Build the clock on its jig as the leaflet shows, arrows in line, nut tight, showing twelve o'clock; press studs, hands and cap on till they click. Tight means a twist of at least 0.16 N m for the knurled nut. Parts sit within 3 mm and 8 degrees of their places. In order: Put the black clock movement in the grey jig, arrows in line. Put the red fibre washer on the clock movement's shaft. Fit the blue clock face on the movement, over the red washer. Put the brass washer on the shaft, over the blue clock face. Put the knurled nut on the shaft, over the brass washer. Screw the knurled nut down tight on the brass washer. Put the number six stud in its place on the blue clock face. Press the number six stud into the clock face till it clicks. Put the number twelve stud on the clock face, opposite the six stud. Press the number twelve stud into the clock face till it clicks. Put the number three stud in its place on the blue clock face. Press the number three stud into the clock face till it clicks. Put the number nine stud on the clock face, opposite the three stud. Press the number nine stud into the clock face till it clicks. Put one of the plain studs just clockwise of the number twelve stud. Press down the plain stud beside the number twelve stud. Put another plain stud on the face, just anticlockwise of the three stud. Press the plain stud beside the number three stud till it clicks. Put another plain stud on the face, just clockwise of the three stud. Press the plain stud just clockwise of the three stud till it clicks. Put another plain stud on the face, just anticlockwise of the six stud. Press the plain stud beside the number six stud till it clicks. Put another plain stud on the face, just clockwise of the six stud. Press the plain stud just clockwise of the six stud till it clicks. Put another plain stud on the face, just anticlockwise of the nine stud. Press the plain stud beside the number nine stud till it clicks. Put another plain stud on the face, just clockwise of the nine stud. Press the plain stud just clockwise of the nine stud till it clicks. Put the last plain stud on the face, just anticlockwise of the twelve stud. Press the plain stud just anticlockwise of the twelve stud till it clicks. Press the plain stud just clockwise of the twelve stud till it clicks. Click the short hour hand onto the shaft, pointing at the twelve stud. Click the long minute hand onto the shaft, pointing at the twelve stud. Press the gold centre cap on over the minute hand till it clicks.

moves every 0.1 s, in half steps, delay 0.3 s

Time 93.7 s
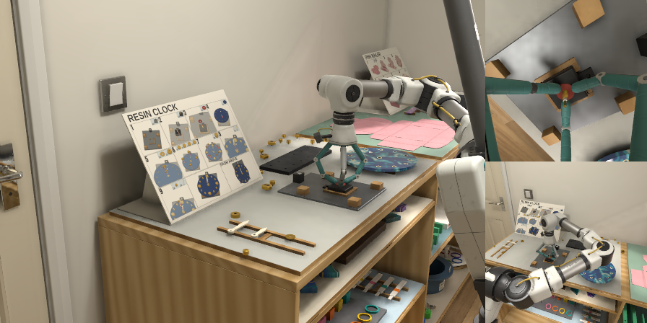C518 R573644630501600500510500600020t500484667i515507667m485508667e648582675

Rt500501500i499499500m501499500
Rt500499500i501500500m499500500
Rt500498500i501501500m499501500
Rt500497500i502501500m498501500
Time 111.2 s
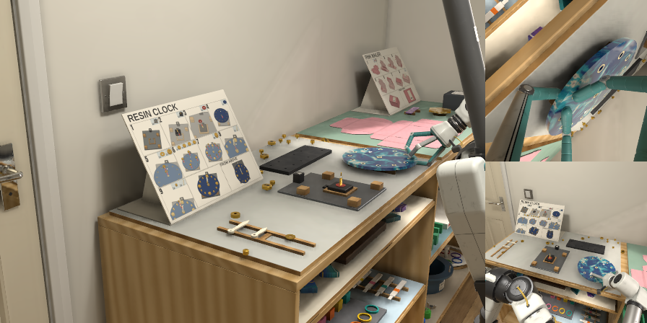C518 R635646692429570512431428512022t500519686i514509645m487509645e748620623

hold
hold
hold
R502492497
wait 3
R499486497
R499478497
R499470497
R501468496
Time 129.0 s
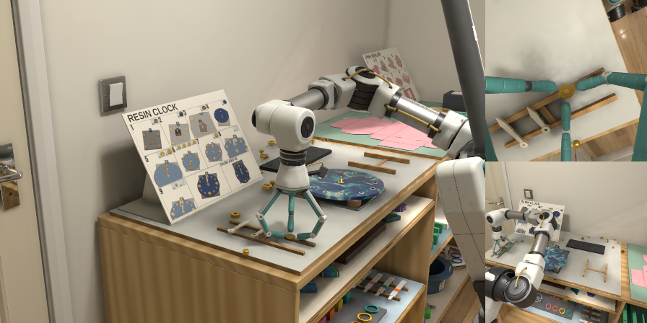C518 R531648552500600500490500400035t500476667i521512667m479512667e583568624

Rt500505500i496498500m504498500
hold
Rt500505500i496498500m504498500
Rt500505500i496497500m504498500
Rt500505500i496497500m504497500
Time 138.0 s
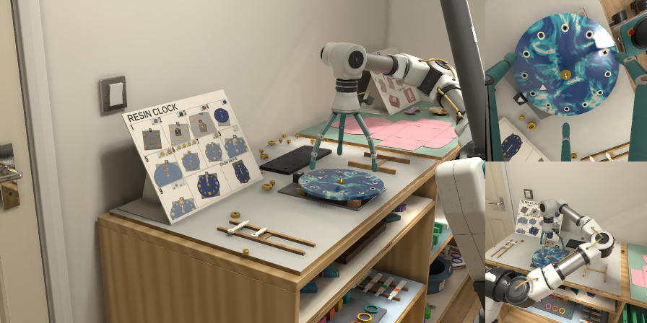C518 R574621629500600500491500400175t500404699i584548699m417548699e649569672

Rt500523504i480488504m520488504
Rt500523502i480488502m520488502
Rt500523501i480488501m520488501
Rt500518499i481489500m518490500
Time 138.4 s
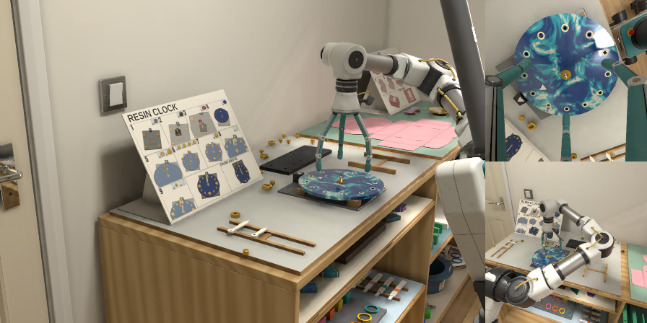C518 R574621629500600500491500400129t500430705i562536705m439535705e649569672

Rt500513498i486492499m514492499
Rt500510498i489494498m510494498
Rt500510497i493496497m507496497
Rt500509497i494497497m506497497
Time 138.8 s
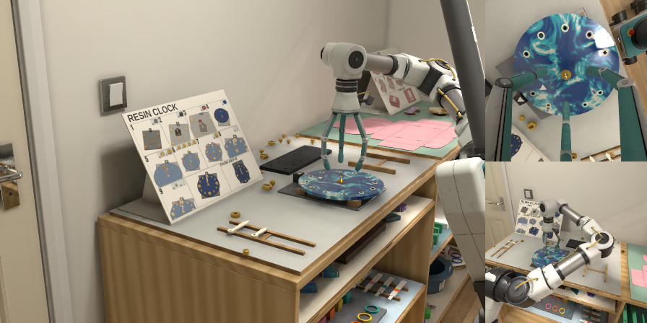C518 R574621629500600500491500400073t500458706i538521706m463521706e649569672

Rt500508497i494497497m506497497
Rt500506497i494496497m506497497
Rt500504498i495497497m505497497
R490498490i496498498
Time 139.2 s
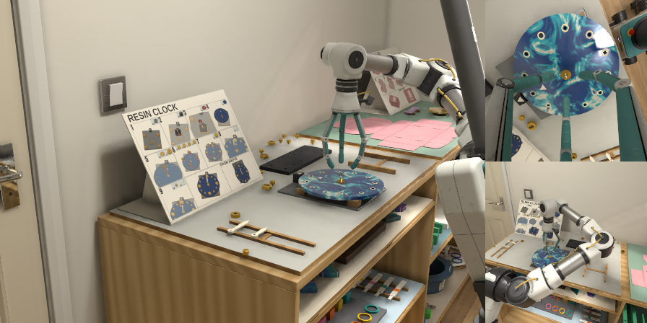C518 R574621629500600500491500400049t500470702i527516703m473515703e649569672

R469500478
R440504464t500501500
R414508448
R395510437
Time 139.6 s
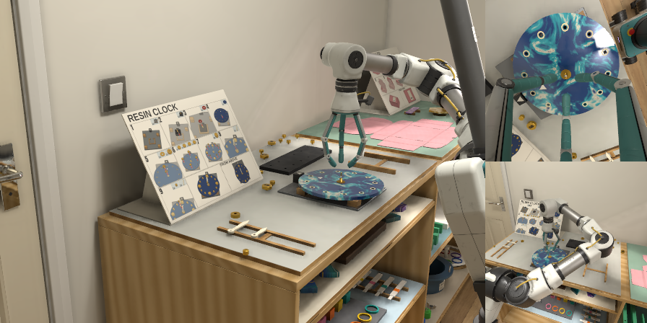C518 R573621629500600500490500400036t500475700i521512699m479512699e648569672

R385510431
R381510430e385488448
R381512430
R381512430
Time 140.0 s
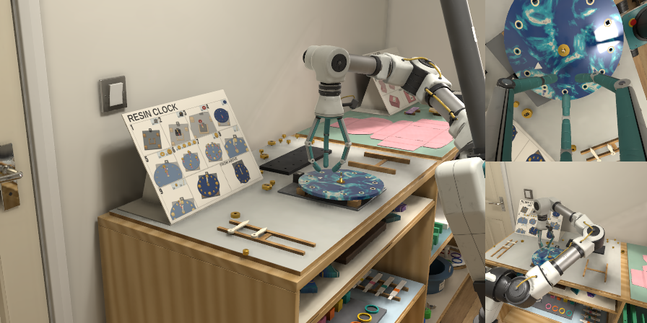C518 R559623621500600500490500400035t500476700i521512699m479512699e635567668

R381512430
R381512430
R381512430
R382512428
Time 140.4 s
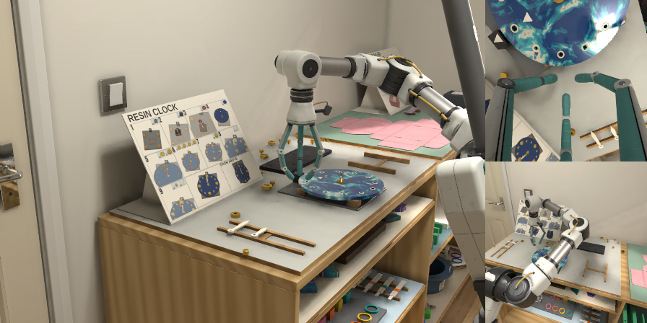C518 R540625610501600500490500400035t500476700i521512699m479512699e616565658

R381512430
R384514432
R392518435
R409528445
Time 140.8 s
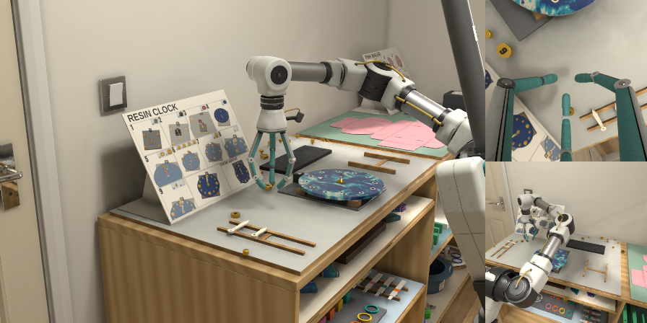C518 R520627599501600500491500400035t500476700i521512699m479512699e598566645

R432540458
R458540473
hold
hold
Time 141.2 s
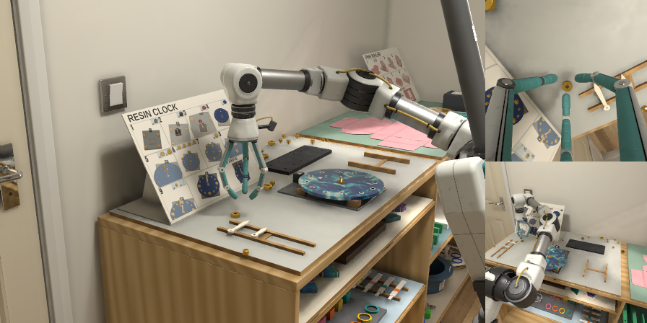C518 R503631589501600500490500400035t500476700i521512699m479512699e584569628

hold
hold
hold
R502514497
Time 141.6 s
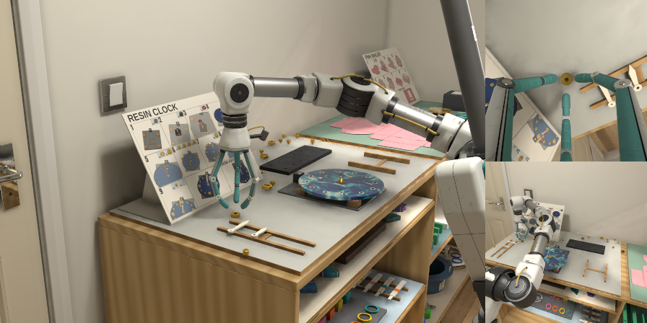C518 R499635587500600500491500400035t500476700i521512699m479512699e580573624

R501528496
R501538496
R499534497
R501522498
hold
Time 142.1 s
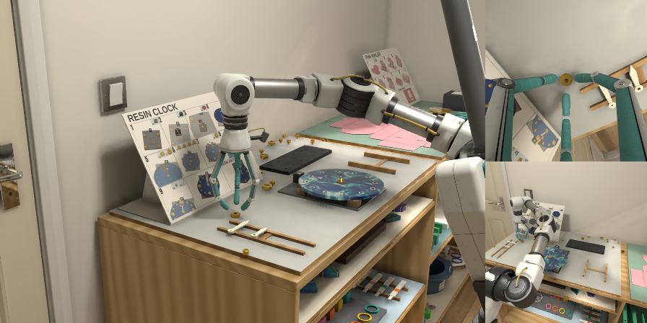C518 R499637587500600500490500400035t500476700i521512699m479512699e580573624

hold
hold
hold
Rt500506500i496498500m504498500
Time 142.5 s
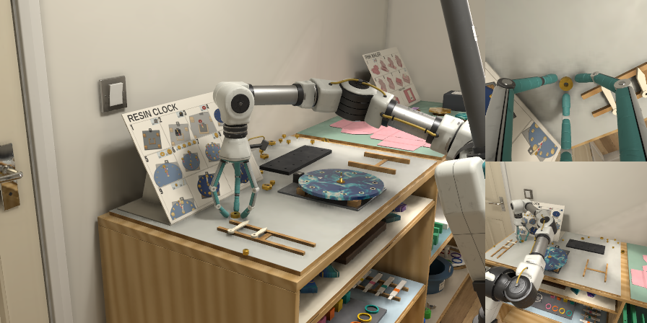C518 R499642587500600500491500400035t500476700i521512699m479512699e580576625

hold
Rt500506500i496498500m504498500
Rt500506500i496497500m504498500
Rt500506500i496497500m504498500
Rt500502499i496497500m504498500
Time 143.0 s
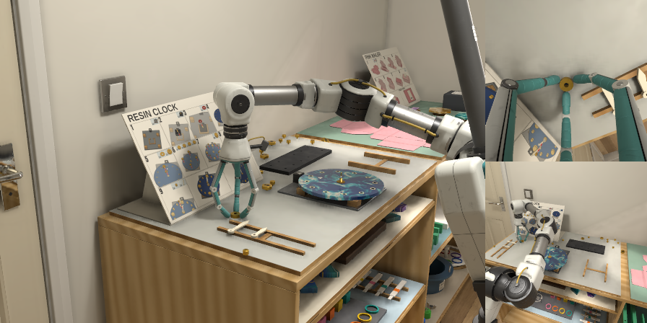C518 R499642587500600500490500400026t500482700i517510699m483510699e580576625

Rt500504498i496497498m504497498
Rt500509497i489494496m510494496
Rt500515495i483490493m516490493
Ri483490493m516490494
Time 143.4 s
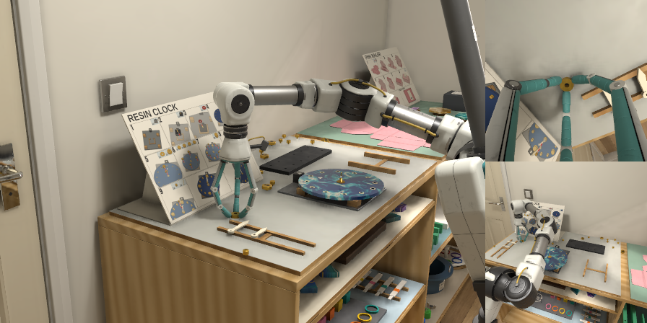C518 R499642587500600500490500400021t500484700i515509700m485509700e580576625

R502488497i483489493
R502472497m516491494
R501442498
R503412499500498500500
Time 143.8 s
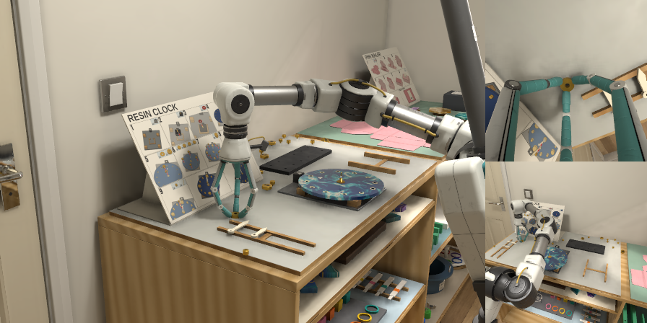C518 R499642587500600500491500400019t500487699i514509699m486508699e580576625

R514398505500490500500
R536406515498476499500
R552430526501462498500
R562456533501454498500
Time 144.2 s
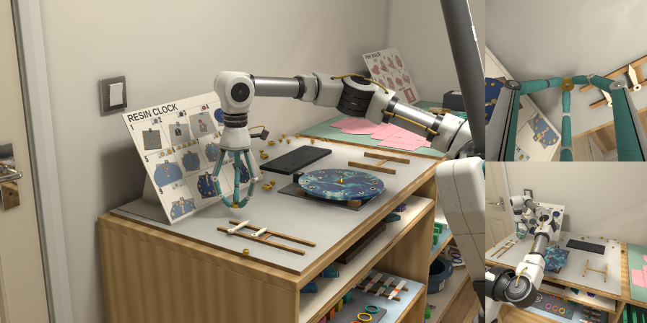C518 R499633587500600500491500400018t500487699i515509699m486509699e580572624

R568476535501452498500
R568488535500452500500
R568494535500452500500
R568496535500452500500
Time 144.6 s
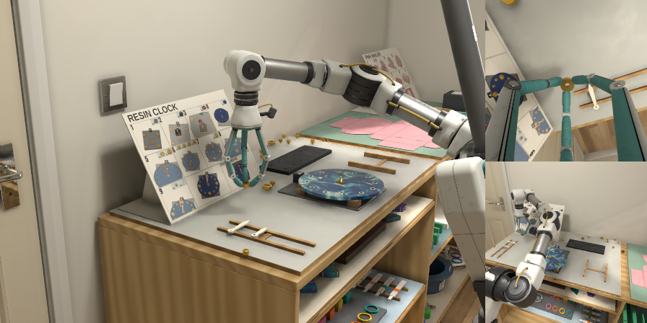C518 R507622592500600500511500401018t500487699i515509699m486509699e585566628

R567498534501452498500
R567498534499452497500
R567498534499450497500e549506553
R568498535499450497500t500512496i482489492m516492494
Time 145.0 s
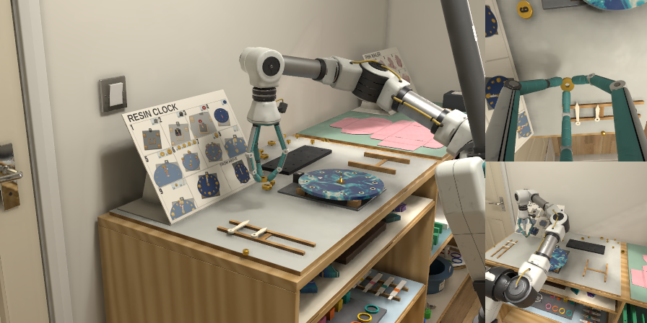C518 R518621598499600500537500407018t500487699i515509699m486509699e594566639

R568498535501450498500
R568496535501452498500
R567496534500452500500
R567498534500452500500
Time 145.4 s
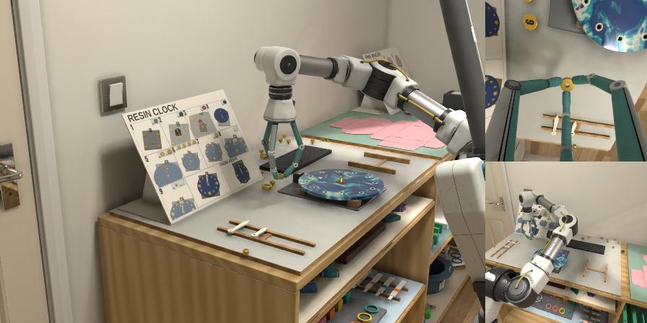C518 R529621604500600500562500421018t500487699i514509699m486509699e602566649

R565500535500452500500
R567498534501452498500
R568498535501452498500e560512539
R568498535501450498500e567498534
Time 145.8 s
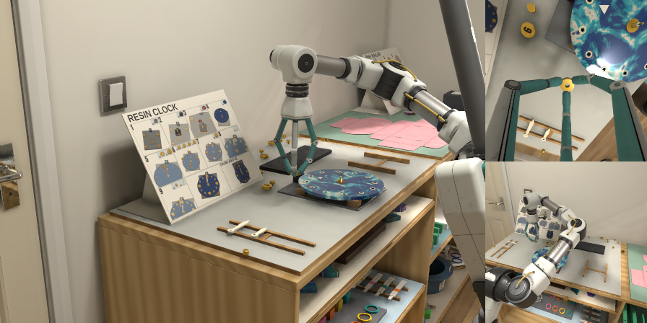C518 R540621610500600500581500441018t500487699i514509699m486509699e611568657

R568498535501450498500e572496533
R567498534501452498500
R565498535499452497500
R567496534498452499500
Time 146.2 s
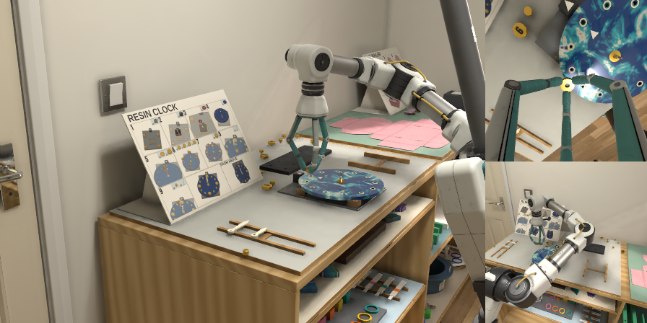C518 R551621616500600500594500465018t500487699i514509699m486509699e621569663

R567498534500452500500
R567500534500452500500e573508524
R562506533501454498500e574502519
R556514529501458498500e566506517
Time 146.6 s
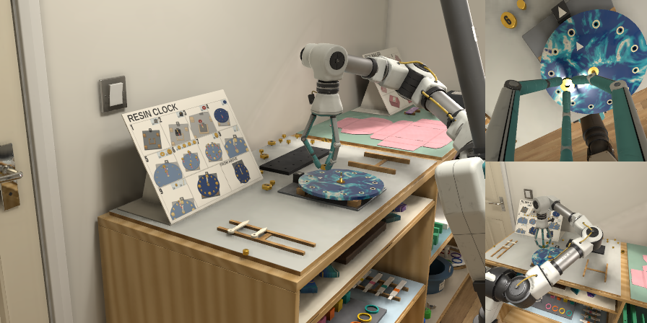C518 R561621622500600500600500492018t500487699i514509699m486509699e632571668

R542518520501446498500e547518516
R525514510501418498500
R511506502501390498500
R503498499500372500500e503518507
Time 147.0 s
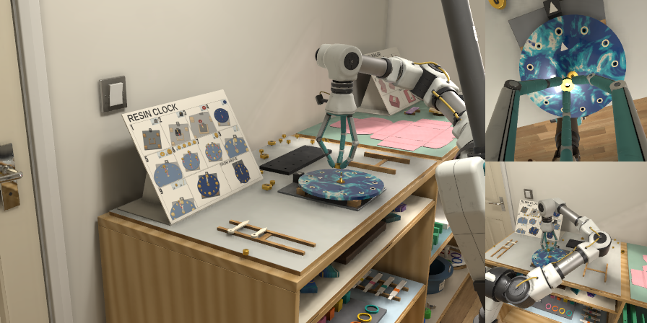C518 R571622628500600500598500517018t500487699i514509699m486509699e644571672

R501496498500364500500e505508503
R501496498500362500500e508504503
R501498496500362500500
R499498497500362500500e506502502
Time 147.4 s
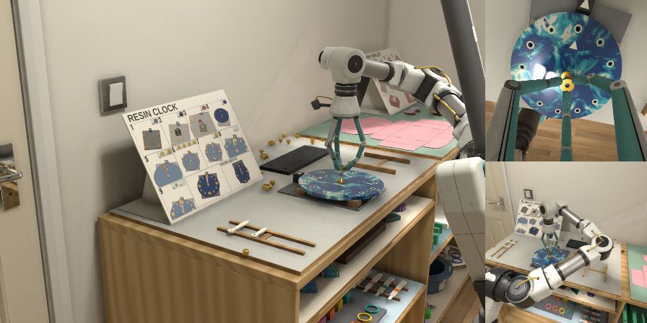C518 R573624629500600500572500570018t500487699i514509699m486509699e646575673

R499498497500362500500
R501496498500362500500e503506502
R501496496500362500500e506502502
R499498497500362500500e504500501
